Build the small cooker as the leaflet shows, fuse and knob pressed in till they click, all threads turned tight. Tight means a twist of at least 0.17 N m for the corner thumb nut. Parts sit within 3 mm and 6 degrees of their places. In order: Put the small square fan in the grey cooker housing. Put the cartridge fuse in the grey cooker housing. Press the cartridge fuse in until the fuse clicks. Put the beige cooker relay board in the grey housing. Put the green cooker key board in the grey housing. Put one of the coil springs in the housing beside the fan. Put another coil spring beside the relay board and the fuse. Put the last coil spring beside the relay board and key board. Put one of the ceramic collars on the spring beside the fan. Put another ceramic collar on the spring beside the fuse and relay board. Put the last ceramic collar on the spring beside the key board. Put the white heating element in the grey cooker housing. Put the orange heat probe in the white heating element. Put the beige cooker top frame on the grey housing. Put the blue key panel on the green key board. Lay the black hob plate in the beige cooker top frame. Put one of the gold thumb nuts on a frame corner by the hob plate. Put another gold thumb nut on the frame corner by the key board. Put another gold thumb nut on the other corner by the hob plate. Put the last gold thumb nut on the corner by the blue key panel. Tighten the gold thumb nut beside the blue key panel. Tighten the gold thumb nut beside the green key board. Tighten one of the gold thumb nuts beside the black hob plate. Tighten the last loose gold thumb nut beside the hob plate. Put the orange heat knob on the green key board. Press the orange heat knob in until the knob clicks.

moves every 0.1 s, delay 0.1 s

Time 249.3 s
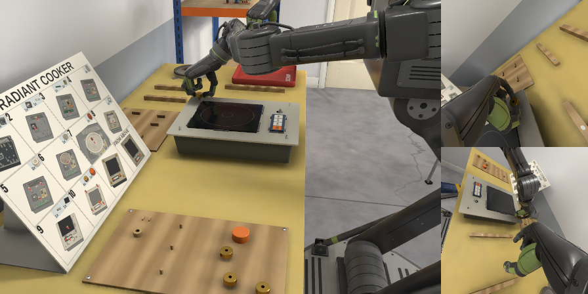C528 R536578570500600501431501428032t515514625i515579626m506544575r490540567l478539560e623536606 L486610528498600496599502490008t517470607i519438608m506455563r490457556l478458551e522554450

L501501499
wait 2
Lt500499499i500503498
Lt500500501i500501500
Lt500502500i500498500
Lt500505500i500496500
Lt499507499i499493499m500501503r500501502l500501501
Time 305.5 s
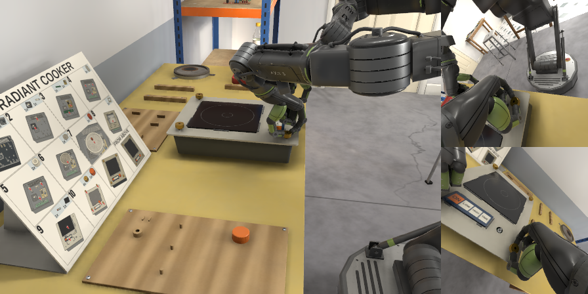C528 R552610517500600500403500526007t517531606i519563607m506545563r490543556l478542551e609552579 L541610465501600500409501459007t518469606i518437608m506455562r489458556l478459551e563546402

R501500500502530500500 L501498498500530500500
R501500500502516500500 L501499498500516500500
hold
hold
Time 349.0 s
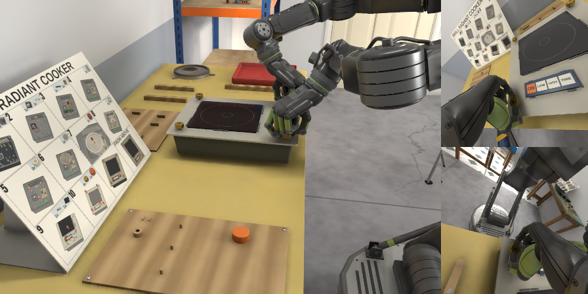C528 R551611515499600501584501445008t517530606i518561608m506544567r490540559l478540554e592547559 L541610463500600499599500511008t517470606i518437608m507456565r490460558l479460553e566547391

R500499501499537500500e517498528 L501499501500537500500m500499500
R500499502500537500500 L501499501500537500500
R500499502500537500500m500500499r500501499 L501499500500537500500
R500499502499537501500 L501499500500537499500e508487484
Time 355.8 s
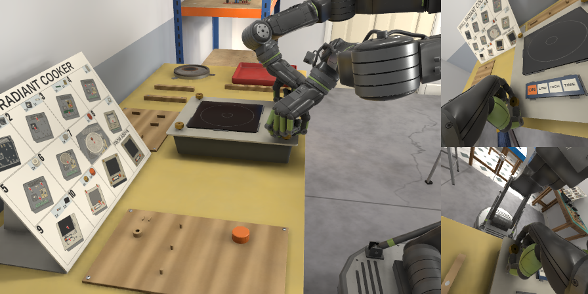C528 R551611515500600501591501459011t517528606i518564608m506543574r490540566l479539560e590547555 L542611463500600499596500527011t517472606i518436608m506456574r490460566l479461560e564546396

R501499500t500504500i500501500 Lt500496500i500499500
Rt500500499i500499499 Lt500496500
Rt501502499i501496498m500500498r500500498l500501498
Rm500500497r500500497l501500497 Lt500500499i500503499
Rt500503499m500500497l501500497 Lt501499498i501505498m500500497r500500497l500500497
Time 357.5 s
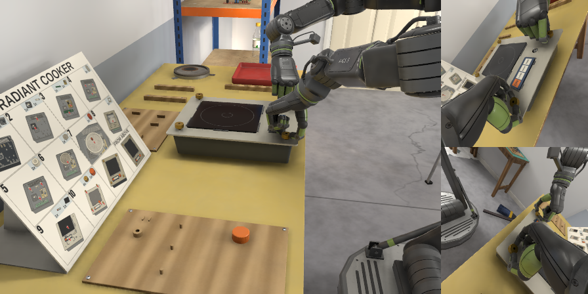C528 R550611515500600501502501400007t515531607i518561608m507544565r490542557l478541552e606546578 L541611463500600498566498425008t518469606i518437608m506455565r490458558l479459552e572537375

R503499501500529500500 L500499500501529500500
R504499502500528501500e511487511 L500498500500527500500
R503500502500527501500 L500498500500527500500e498509503
R501500501500523500500 L501499501500524500500e499522499
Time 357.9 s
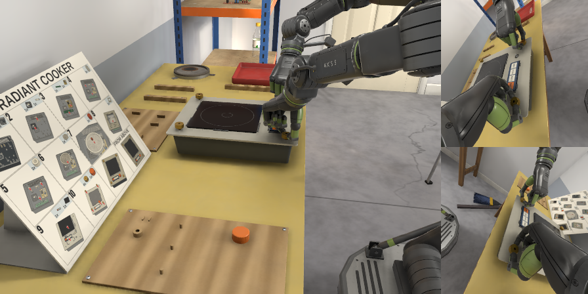C528 R551611516500600501460501408007t516531607i518562608m507544564r490543557l478541552e612542584 L541610463500600498529498404008t518469606i518437608m506455564r490458558l478459552e571530376

R501500501500513500500 L501499501500514500500
hold
hold
Rt503502498i501496498 Li501504498
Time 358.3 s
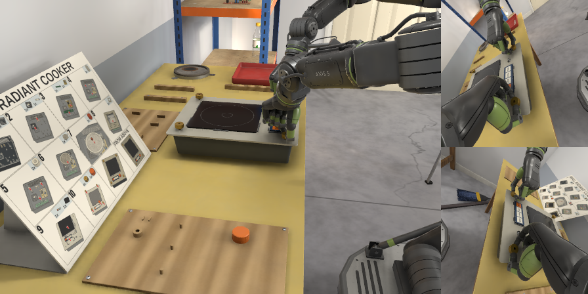C528 R550611516500600500446500416007t516531607i518562608m507544564r490543557l478541552e614539586 L541610464500600498512498401008t518469606i518437608m506455564r490458558l478459552e571536376

Rt501501499i500498499 Lt499499499i500502499
Rt500499500i500501500 Lt500501500i500499500
Rt500497500i500502500 Lt500503500i500497500
Rt500495501i500504500 Lt499505500i499495500
Rt500492500i499508499m500499503r500499502l500499502 Lt499507500i499493499m500501503r500500502l500501502
Rt500495500m500500506r500498504l500499504 Lt499505500i500495499m500501506r500501504l500500503
Ri499504500m500499507r500499503 Lt499502500i500498500m500501507l500501503
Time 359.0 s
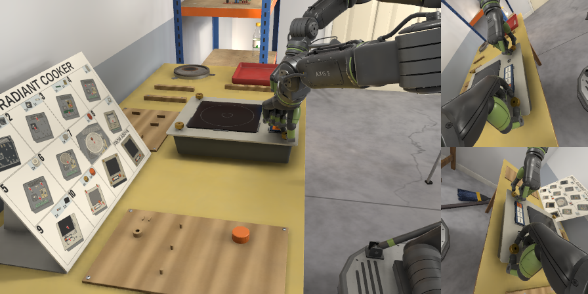C528 R551611516500600500446500416015t516526607i518567608m507544565r490542558l478541553e614539586 L541610464500600498512498401016t518474606i517432608m506456565r490458558l478459553e571536376

Rt501501499m500500506r500497504l500500503 Lm500500506l500500503
Ri500499500m500500504r500498503 Lm500500504r500500502
Rr500499503l500500502 Lr500500502
R501499500500501501500m500500502r500500502 L502499500501501501500r500500502l500500502
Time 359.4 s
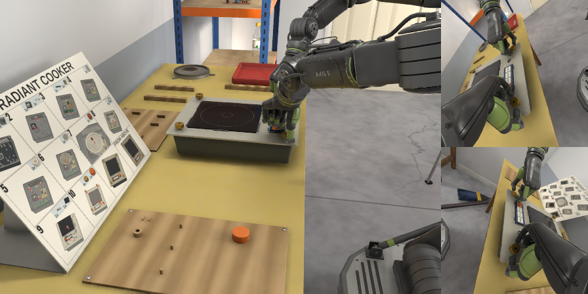C528 R551611516500600501446501416018t517524606i517571608m507543572r490539563l478540557e614539586 L541610464500600498512498401018t517476606i517430608m506456573r490459562l478460556e571536376

R502499500501501501500 L502500500502501501500m500500501r500500502
R502499500501500501500r500500502 L502500500r500500502
Rr500501502l501499502 L502499500501500500500l501501501
Lr500500501
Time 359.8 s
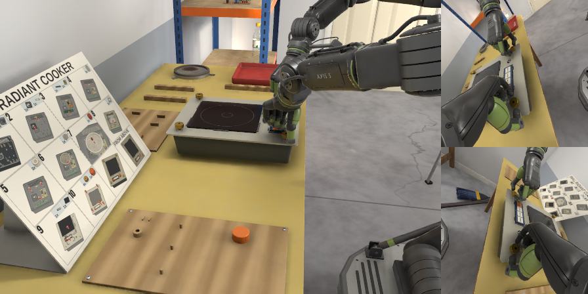C528 R551611516499600501445501416018t517524606i517570607m507543574r490539565l478540558e614538586 L541611464499600500511500401018t517476606i517430608m506457574r490459564l478460558e572537375

Rl501499501 Lr500501501
Ll501501501
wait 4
Rt500504500i500495500 Lt500495500i500505500
hold
Li501505500
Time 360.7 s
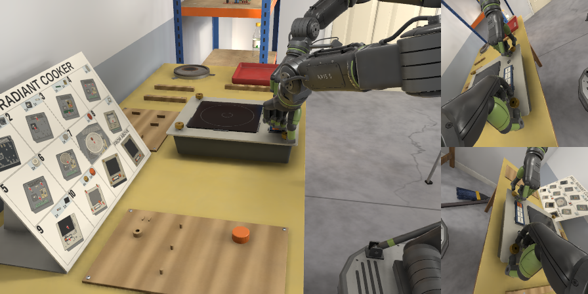C528 R551611516499600501446501416017t517525606i517569607m507543574r490540566l479539560e614538586 L541611464499600501511501401017t517476606i517431608m506457574r490460566l479461560e572537375

Rt501502500i501495500 Li501506500
Ri501495500
Rt500502500i500498500 Lt500498500i500506500
Rt500503501i500501500 Lt501496498i501506497m500500499l500500499
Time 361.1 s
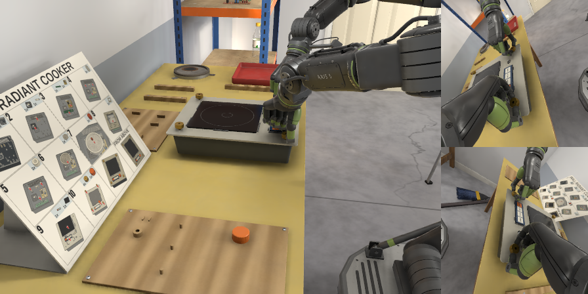C528 R551611516499600501446500416010t518529606i518564608m507543574r490540566l479539560e614538586 L541611464499600501511501401010t517472606i518437609m506457574r490460566l479461560e572537375

Rt500502500i500498499 Lt502487494i503514491m500500497r500500497l500500498
Rt501509496i502488494m500500498r500500498l500500499 Lt503479488i505521484l501500497
Rt502517491i504480489m500500497r500500497l500500497 Lt503478488i505522484m500500497r500500497
R501499499500503500500t502522487i505477485m500500497 L502499500500503500500t502476487i504524484m500500497r500500497l501499497
R502499500500511500500m500500497r500500497 L501499500500511500500t502480490i504521487m500500497r500500497
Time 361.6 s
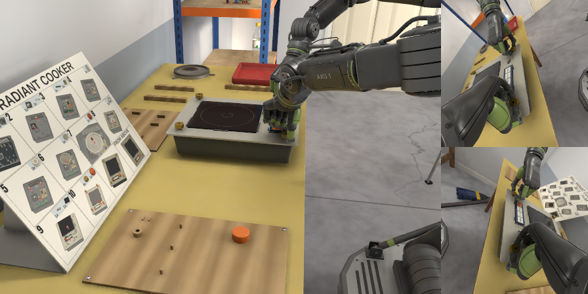C528 R551611516499600501446501416007t518531606i518563608m507543573r490540565l479539558e614538586 L541611464499600500511501401008t518470606i518438608m506456571r490460563l479461557e572537375

R502499500500518500500t503521489i505478487m500500497r500500497l501501498 L501499500500519500500t501485492i503517490m500500497r500500497l500500498
R502499501500522500500t503516491i504482490m500500497l501501498 L501499500499522500500t501487493i503515491m500500497r500500497l500500498
R502499501500523500500t504512494i503486493m500500497r500500497l501501498 L501500500499523500500t501485492i502518489m500500497l500500498
R502500501499523500500m500500497r500500497l500500498 L502499500499523500500t501482490i500519487m500500497r500499497l500499498
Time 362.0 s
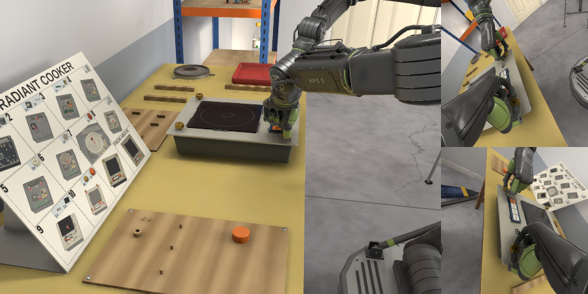C528 R551611516499600502428500431006t515531606i518562608m507543569r490540561l479540555e615537587 L541610464499600500488500401007t518470607i522438609m506456567r490460560l479461554e571541378

R502500500499523500500t505514493i503484492m500500497l500500498 L502499500499522500500t501480489i501522486m500500497l500499498e492505517
R502500500500523500500t505517491i502482489m500500497r500501497l500500498 L501499500500522500500t501479488i503523485
R502500500500523500500t505519489i502480487m500500497l500501498 L500499500500522500500t500481489i504521486m500499498r500499499l500499499
R502500500500523499500t506521488i505478486m500501498 L500499500499523500500t498486492i504517489m500499498r500499499l500499499
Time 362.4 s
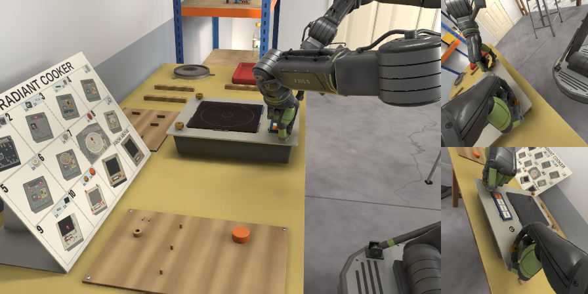C528 R551611516499600501409499458006t515532606i518562608m507543565r490540558l479540553e615540587 L541610464500600500456499410007t520470607i518438609m506456564r490460557l478460552e568544384

R502500500500523499500t506523486i504477484r499501499l500501499 L501499499499523500500t497485492m500499499
R502500500500523500500i504477484m500502499l500501499 L502499499499522500500t497483491i504520487r499499499l500499499e493499521
R502500501500523500500t507523486r499501499 L502499499499522500500t498481490i505522485r499498499
R502500501500523500500r500502499e487503488 L501499499499523500500t498479488i505524483
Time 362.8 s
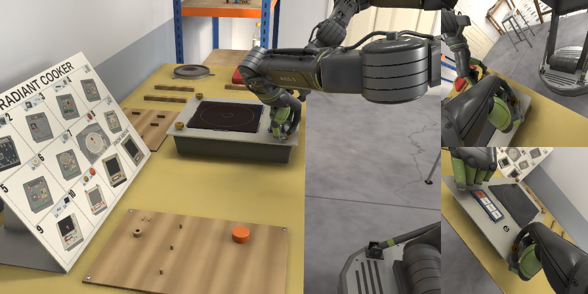C528 R551611516499600501400499490006t514532606i519562608m507545563r490541557l478542551e612545584 L541610464500600499429499429007t521469606i518438609m506455562r490459556l478458551e565545392

R502500501500523499500 L501499499499523500500t498477486i506525481
R502500501500523499500 L501499499499522500500t498478486
R502500501500524499500 L501499499499522500500
R502500501500524499500 L501499498499523500500
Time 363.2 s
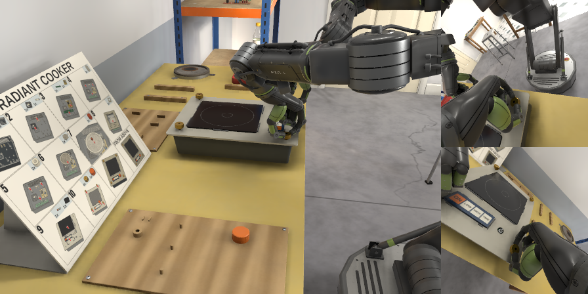C528 R551611516499600500403499523007t513532606i519562608m507546562r490543556l478542551e607547579 L541610464500600498410499456007t522468607i518438609m506455562r490457556l478458551e563545402

R502500501500524499500t510523485 L501499498500523500500
R502500501501523499500 L501499498499523500500e499496520
R502500501501521499500 L501499498499520500500
R502500501500513499500 L500499497499512500500
